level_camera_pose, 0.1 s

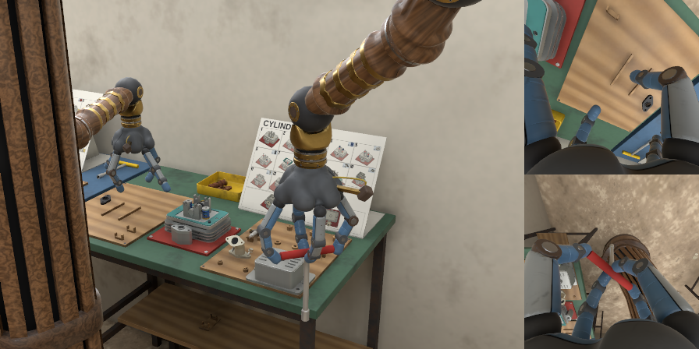R 86 569 1050, 0 100 0, -96 0 -28, 103, tips 0 -61 178, 14 0 178, 0 61 178, -13 0 178. L -386 707 1751, 0 100 -1, -67 0 -75, 83, tips 0 57 179, 146 0 158, 0 -45 177, -146 0 158. Base. Camera 807, 0 36 93, 100 0 0
R522642513500600500404500472103t500500500i500500500m500500500r500500500 L403677688500600499433500425083t500500500i500500500m500500500r500500500 B500500500

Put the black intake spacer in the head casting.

R522642513500600500404500472088t501530491i465500473m501459486r533500476 L396677692500600500431500427062t500488499m500511486r501500501
